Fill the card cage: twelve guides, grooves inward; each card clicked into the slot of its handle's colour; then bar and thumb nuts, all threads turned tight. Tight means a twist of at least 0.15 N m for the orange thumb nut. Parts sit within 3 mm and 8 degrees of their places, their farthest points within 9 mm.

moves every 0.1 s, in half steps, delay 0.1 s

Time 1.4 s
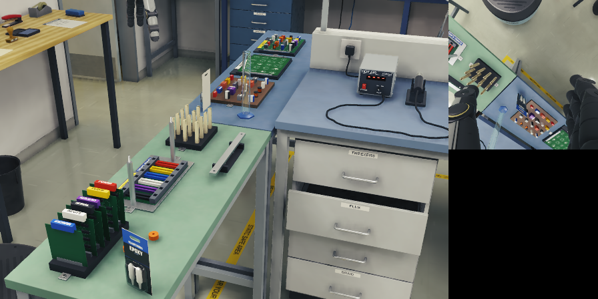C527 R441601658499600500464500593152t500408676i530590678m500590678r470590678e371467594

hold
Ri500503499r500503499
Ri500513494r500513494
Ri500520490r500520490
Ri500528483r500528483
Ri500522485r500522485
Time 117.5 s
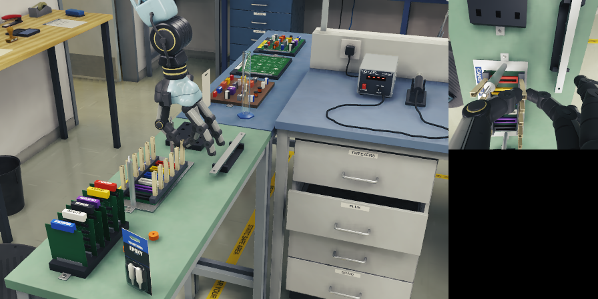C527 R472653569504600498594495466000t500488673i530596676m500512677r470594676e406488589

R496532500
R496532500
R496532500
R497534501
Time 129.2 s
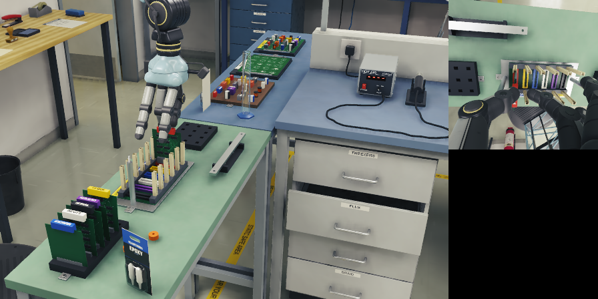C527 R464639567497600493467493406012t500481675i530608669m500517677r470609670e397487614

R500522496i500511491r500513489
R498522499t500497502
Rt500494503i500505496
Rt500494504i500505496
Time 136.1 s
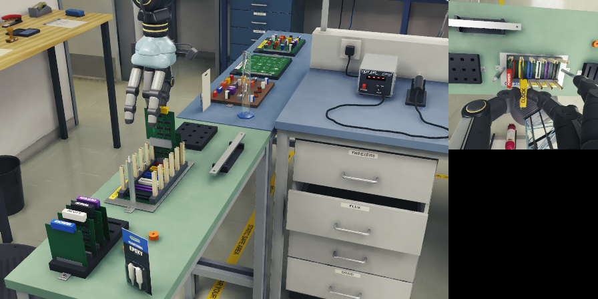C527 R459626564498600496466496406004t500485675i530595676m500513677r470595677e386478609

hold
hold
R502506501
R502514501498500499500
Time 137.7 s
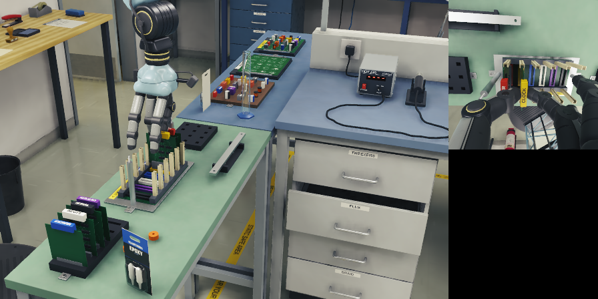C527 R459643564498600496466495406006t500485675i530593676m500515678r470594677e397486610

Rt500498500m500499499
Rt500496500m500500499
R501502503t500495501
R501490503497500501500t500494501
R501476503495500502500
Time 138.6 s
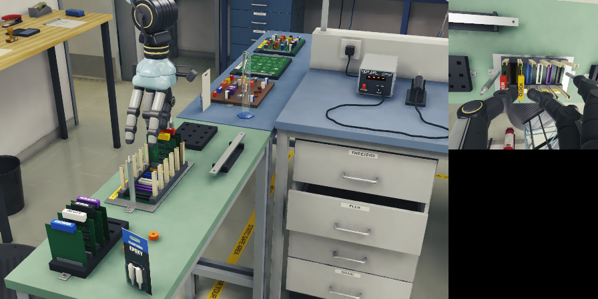C527 R458639563498600494466493406014t500479675i530596675m500517678r470596676e394484611

R495516488i500516490
R497522496i500512492r500514490
R498522499t500498501i500510493r500509493
Rt500496502
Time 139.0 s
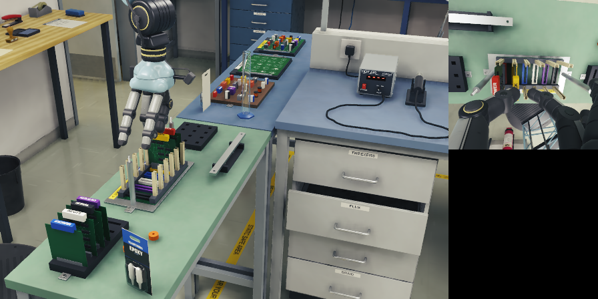C527 R457640560498600494466494406011t500483674i530616664m500517678r470617663e395484609

Rt500495503
hold
R499516497t500494504
R499504497
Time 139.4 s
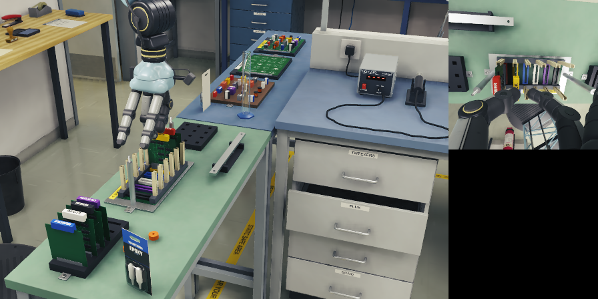C527 R457640560498600495466495406011t500483674i530623659m500517678r470623659e395484608

R498488495t500493504
R491468482
R483452462497500501500t500499501i500501499
R472460435t500502499r500501499
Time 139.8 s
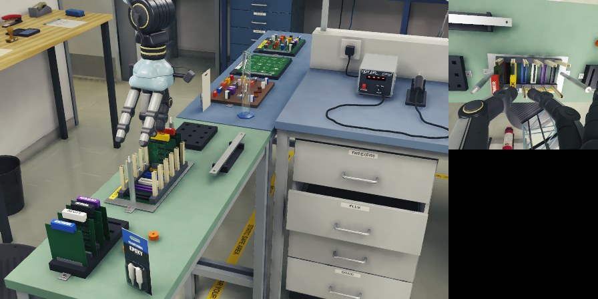C527 R456637558498600494466493406017t500477677i530623659m500517678r470623659e393482608

R463476412t500503498i500501498
R458492401i500503498r500502499
R457496398i500504496
R457500398i500504496
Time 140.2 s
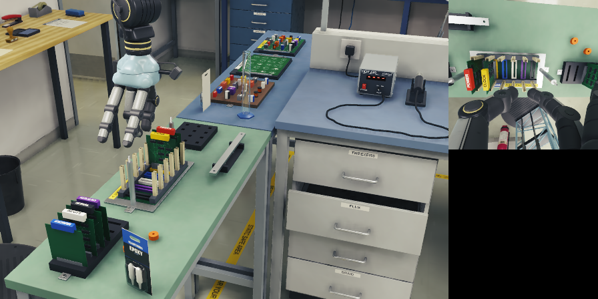C527 R449631542497600494466493406015t500479676i530621660m500517678r470624658e390478599

R457500398i500501499
R457500398
R456500400r500501499
R456500400
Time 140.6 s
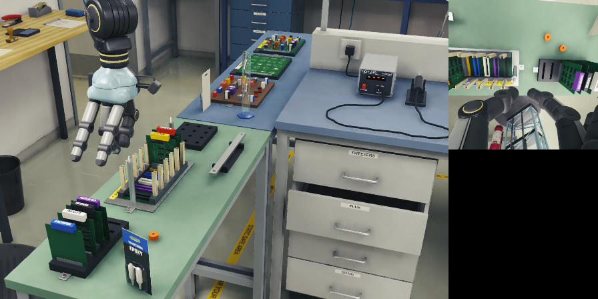C527 R440631520497600494466493406014t500480676i530625657m500517678r470624658e392477586

R458500401
R459504403497498501500r500502498
R462512410
R472522435500500500500
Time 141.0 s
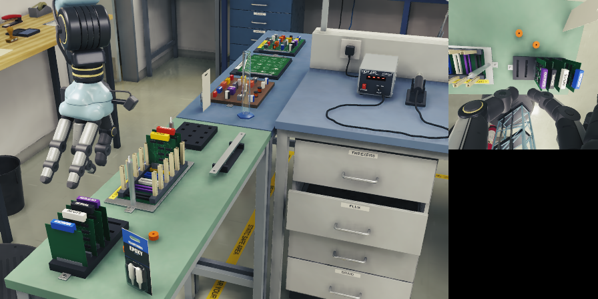C527 R431631499497600494467493406014t500480676i530624657m500517678r470623658e393477573

R482530460
R493526483
R498518495
hold
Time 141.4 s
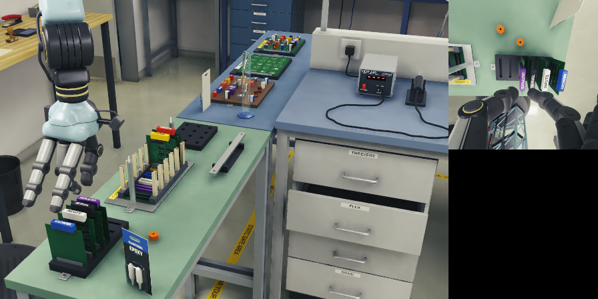C527 R426636489497600494467494406014t500480676i530624657m500517678r470623659e397481564

hold
hold
R499500502
R499502502
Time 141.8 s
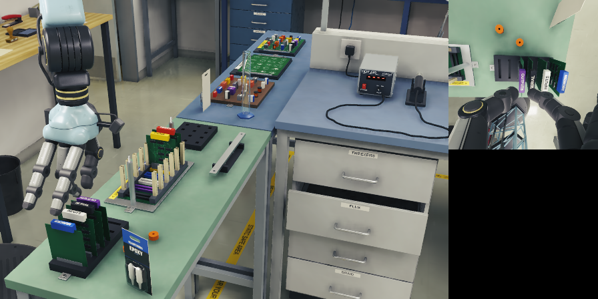C527 R426637489497600494467493406014t500480676i530624657m500517678r470623659e397481564

R497506510
R496512516497500501500
R496516513
R498516504500500500500
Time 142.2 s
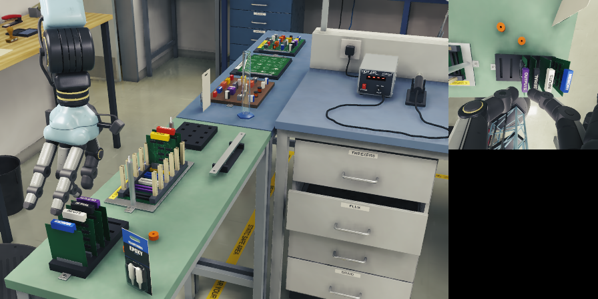C527 R426639491497600493467492406014t500480676i530624657m500517678r470623659e398481565

R506512496
R514510494
R517510497
R515512496
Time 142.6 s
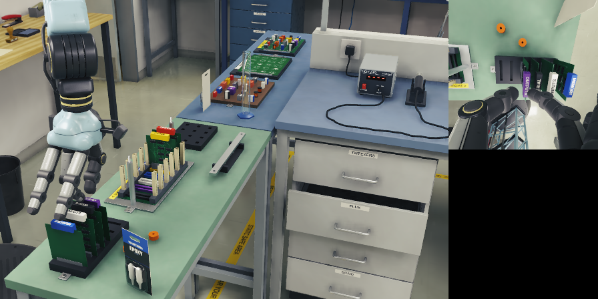C527 R428642491497600493467493406014t500480676i530624657m500517678r470623659e400483564

R513512497m500501500
R510516498t500501500r500502498
R507516499t500505500m500504502
R504516500m500506503
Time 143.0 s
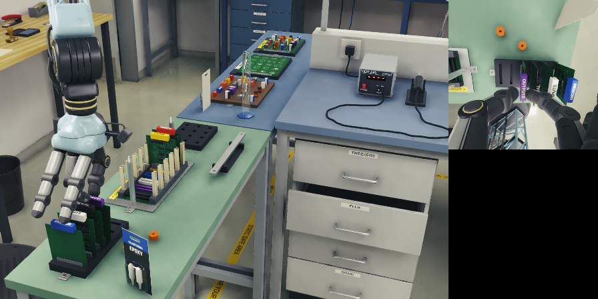C527 R429643490497600493467492406011t500480676i530624657m500514676r470623659e402485563

Rt500505500
Rt500505500m500503501
Rt500505498m500493498r500502498
Rt500515493i500494505m500475489r500499501
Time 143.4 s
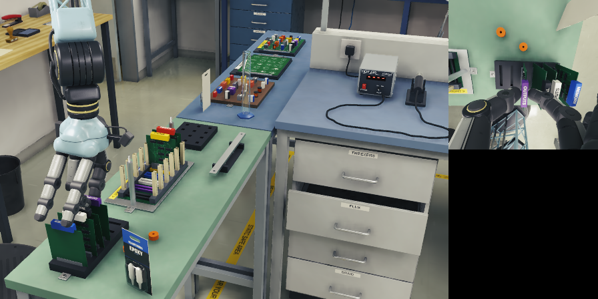C527 R430645490497600493467493406009t500485676i530624657m500518677r470622659e403486562

R498498499t500525486i500493506m500460477r500495504
R500486500t500528484i500492506m500457474r500492506
R500468500t500528484i500492506m500457474r500491507
R501442503500494500500i500492506r500492506
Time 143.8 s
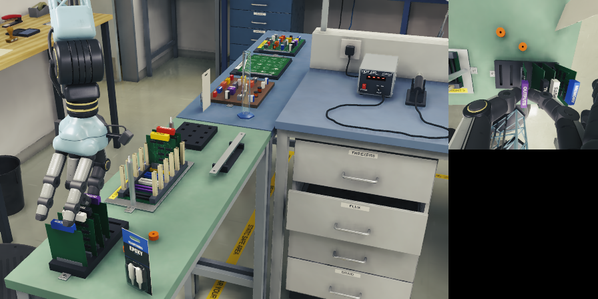C527 R430643490497600493467493406004t500487675i530617663m500515677r470616665e402485563

R504420506500484500500i500492505r500492505
R506410514500462500500i500492505
R510414525500440500500i500492505r500496503
R511428532501422503500i500492505r500494504
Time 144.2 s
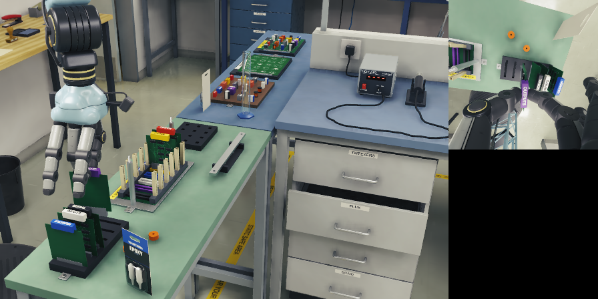C527 R431627492499600493486492401004t500487675i530607670m500515677r470607671e392477567

R513442538501414503500i500492505r500494503
R515456541502410501500i500493504r500500499
R517466542502410501500r500500499
R516472544500410500500i500498501r500497501
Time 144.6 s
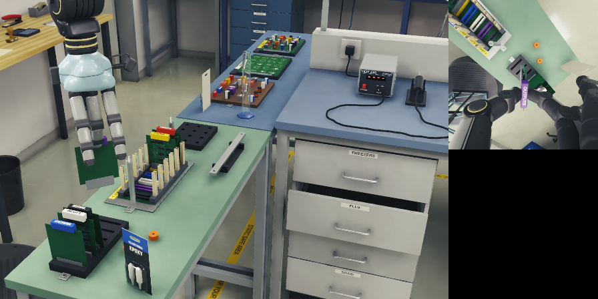C527 R434615500503600494548493412004t500487675i530598675m500515677r470603673e376468568

R519478547500412500500r500493503
R518480549502412501500i500499500r500493503
R519486547502410501500
R521490548502410501500
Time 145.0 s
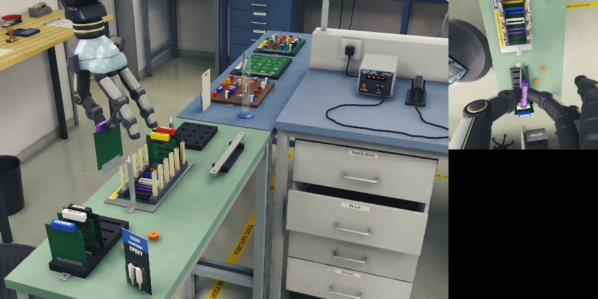C527 R438610510506600497592493460004t500487675i530597676m500515677r470597675e367464566

R520492550502410501500i500498500r500498501
R521494553502412501500
R521496553500412500500
R522500551500410500500
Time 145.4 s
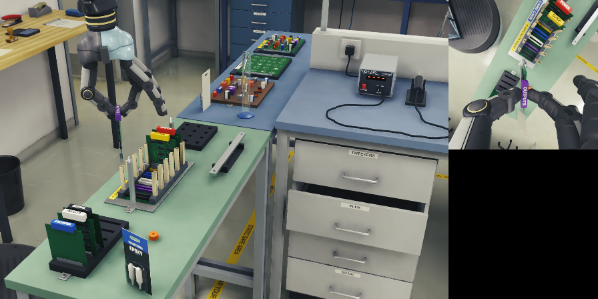C527 R442609521506600502597494525004t500487675i530594676m500515677r470595676e364463565

R522504554502410501500
R524514559502412501500
R527526563501416498500
R522544555501432498500
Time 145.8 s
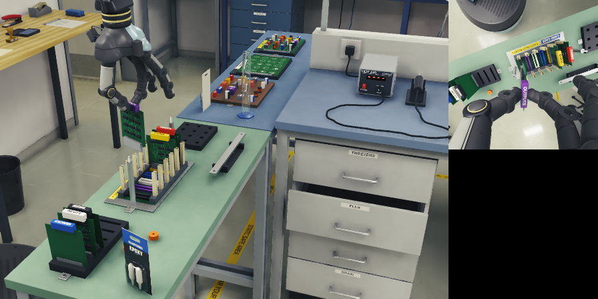C527 R447611533503600505561494579004t500487675i530594676m500515677r470594676e365464564

R515560541502452501500e549520495
R508560524502474501500
R504550511500490500500
R500532500
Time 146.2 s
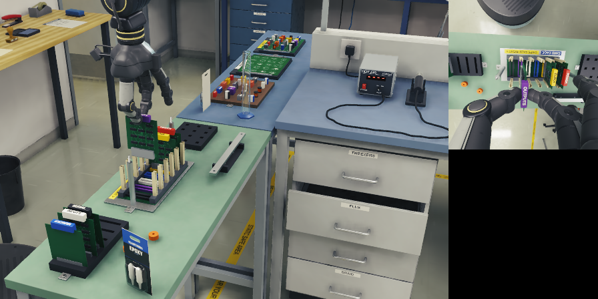C527 R450623541501600507534493594004t500487675i530594676m500515677r470594676e375468563

R500518500
R500508500
hold
hold
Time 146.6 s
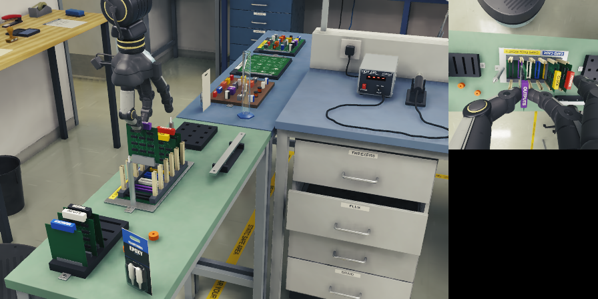C527 R450626541501600507534493594004t500487675i530594676m500515677r470594676e378469562

hold
R498506499501498498500
R497514496
R497522496
R498524499
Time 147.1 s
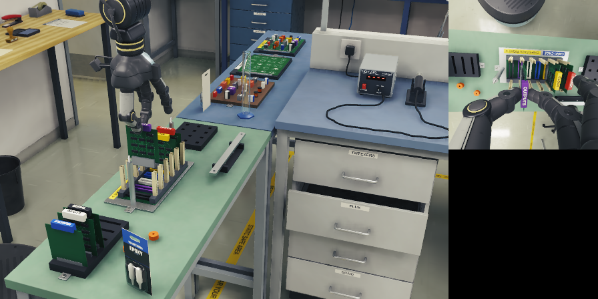C527 R450628541502600507533493594004t500487675i530594676m500515677r470594676e379470561

R499532502
R500540500
R500546500
R500542500t500525486m500460476
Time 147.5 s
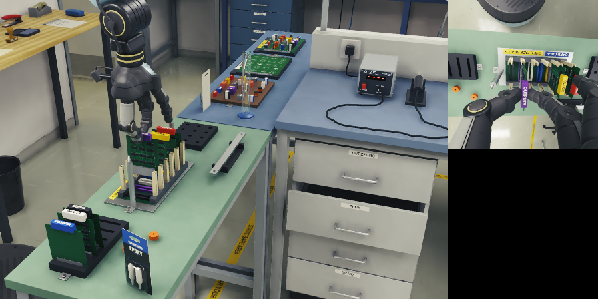C527 R450635541502600507533493594004t500487675i530594676m500515677r470594676e383473559

R498534499t500522489m500464480
R500524500t500516493m500474488
R500516500t500506498m500490497
R500510500t500500499m500499500
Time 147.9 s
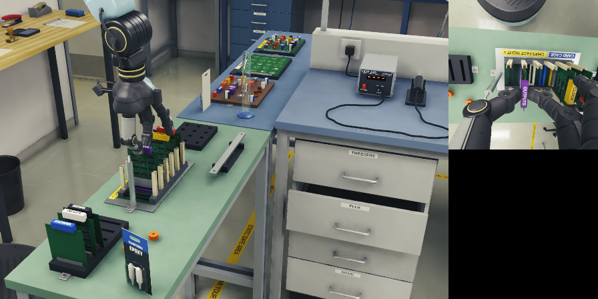C527 R450643541502600507533493594005t500487675i530594676m500515677r470594676e389476557

Rt500500499m500500499
Rt500500499m500500499
Rt500500499m500500499
Rt500499500i500502499r500499501
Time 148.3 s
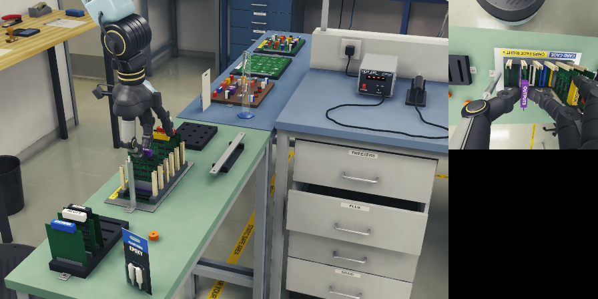C527 R450644541502600508533492594009t500485675i530595676m500517677r470597675e389477555

R500500500
R501488503
R502476505
R504472513500500500500r500499500
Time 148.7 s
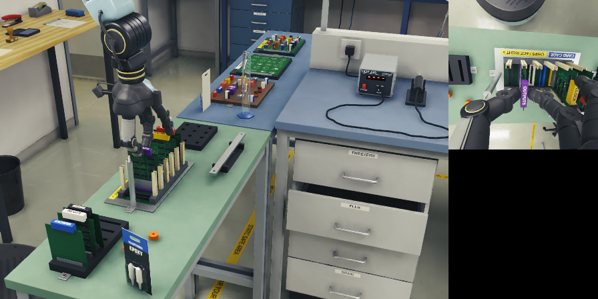C527 R450642541502600508533492594010t500484675i530596675m500517677r470597676e389476556

R507478521
R509492522t500500499
R508504520t500501499
R504516513m500498500
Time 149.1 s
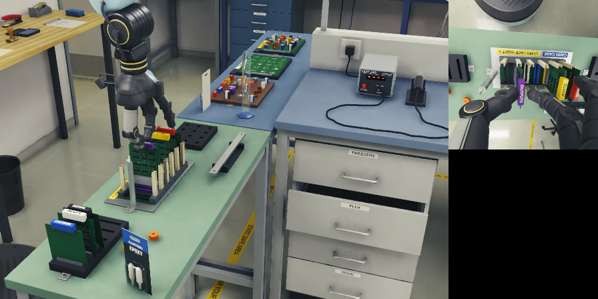C527 R451639544502600508533492594014t500480676i530596675m500517677r470596676e386474559

R503524508t500506498
R503524508t500507498
Rt500509498
Rt500510497
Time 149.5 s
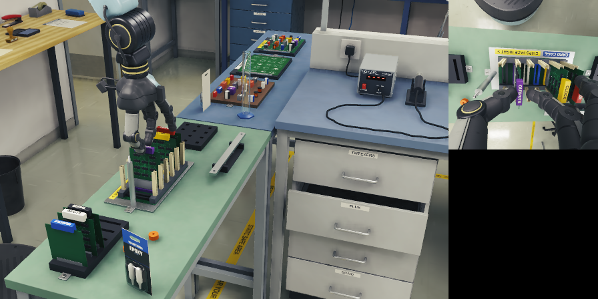C527 R451642545502600507533492594014t500478676i530596675m500515677r470596675e389476559

Rt500511497
R501506507t500510496m500503500
R498504499t500506497i500512494m500505501r500513493
R496504491t500505497i500519489m500506501r500520488
R493504483t500503498r500520488
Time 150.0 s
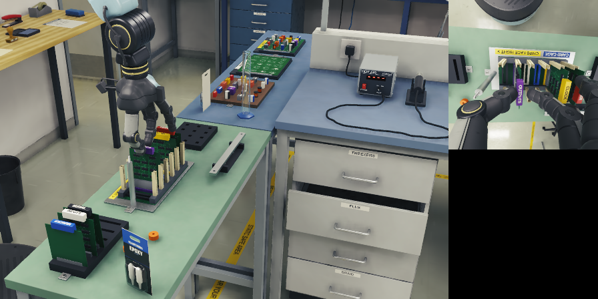C527 R451642544502600507533492594015t500479675i530599674m500517677r470598674e389476558

R492502480t500501499i500513491r500516489
R496498487t500499501i500510493
R498494495t500496502i500508494r500507495
R500490500t500495502i500506495
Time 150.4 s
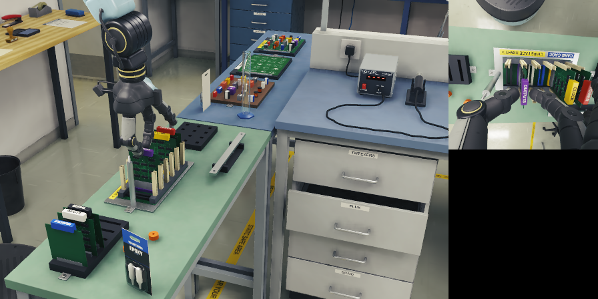C527 R450642541502600508533492594016t500481674i530618662m500521678r470620661e388476556

R500482500r500502498
R500468500t500497501r500501499
R499456502t500501500i500501499m500499500
R504462511t500500501m500501500
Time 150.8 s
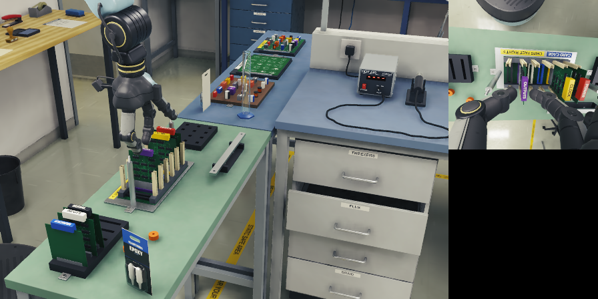C527 R450638541502600508533492594021t500477676i530624657m500521678r470622660e385474557

R507478521t500507498i500498502m500489497r500501499
R510496525t500501500i500501500m500500501r500502498
R506504519t500502499m500499500
R502506510t500511496i500496503m500487495r500500499
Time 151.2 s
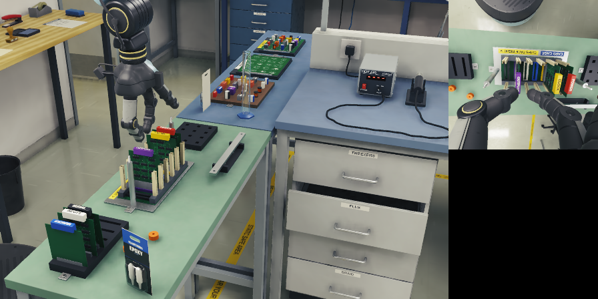C527 R451633544502600508533492594012t500480675i530624658m500516676r470622660e382472560

Rt500500501i500499500m500500501r500503497
Rt500503499i500498501m500494498r500502498
Rt500495502i500503498m500507503r500505496
Rr500505496
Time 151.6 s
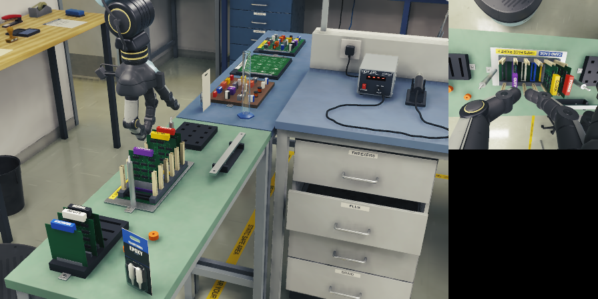C527 R451634546502600508533492594006t500483674i530622658m500513676r470620661e383472560

R500504500
R502508501
R502512501
R500512500r500502498
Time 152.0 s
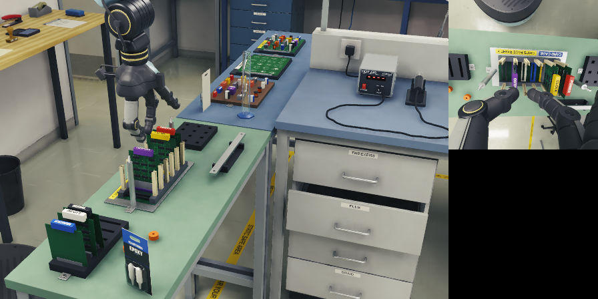C527 R451634546502600508533492594013t500480675i530625657m500517678r470623658e383472560

R498512499
R500512500
R500512500
R500510500
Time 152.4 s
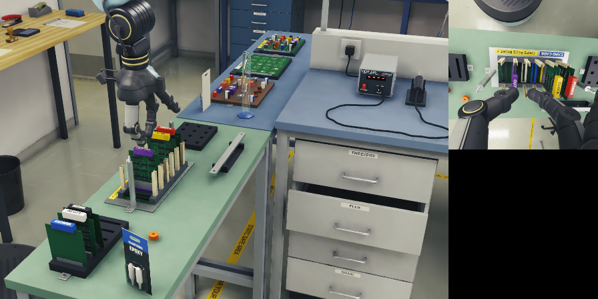C527 R452637546502600508533492594014t500480675i530625657m500517678r470623659e385474559

R500506500
hold
hold
hold
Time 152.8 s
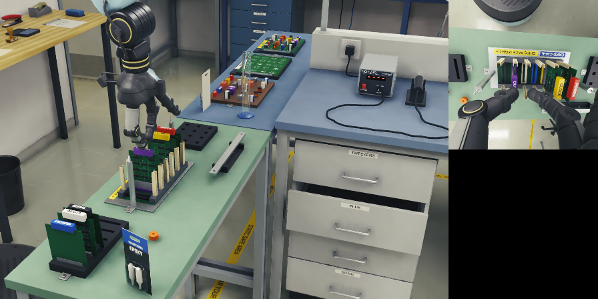C527 R452639546502600508533492594014t500480675i530625657m500517678r470623659e386474559

R500514500
R500526500
R498524499
hold
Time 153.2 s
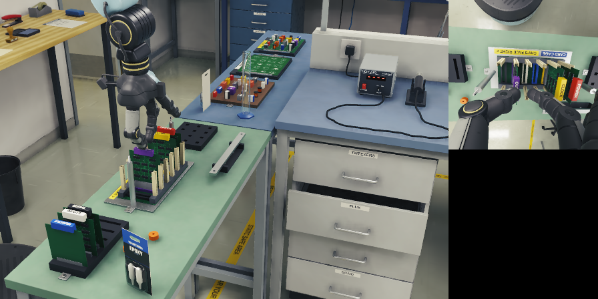C527 R451640545502600507533492594010t500483673i530625657m500517678r470623659e387475559

Rt500494503
Rt500493504
R499516506t500492505
R500502504t500491505
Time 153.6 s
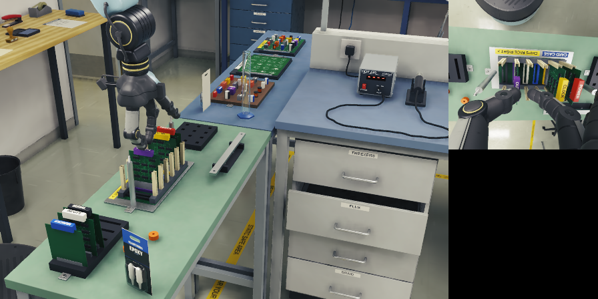C527 R451640545502600507533493594010t500484673i530625657m500517678r470623659e388475559

R499488502t500491505e488494505
R492468485503510499500t500492504e475484505
R487452464501524498500t500497501e461476503
R479458443500552500500t500502499
